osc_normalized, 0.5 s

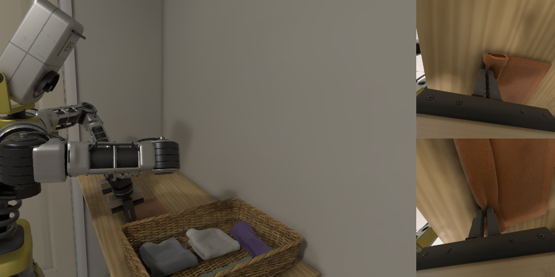R 345 -9 20, 20 -1 -98, 98 -10 20, 8. L 355 156 23, 19 -2 -98, 98 -9 19, 4. Base. Camera 53 -903 532, 55 81 -21, 83 -55 4

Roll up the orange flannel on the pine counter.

[0.000, 0.000, -0.002, 0.000, 0.000, 0.000, 0.90, -0.001, -0.001, -0.009, 0.000, 0.000, 0.000, 0.96, 0.000, 0.000, 0.000]
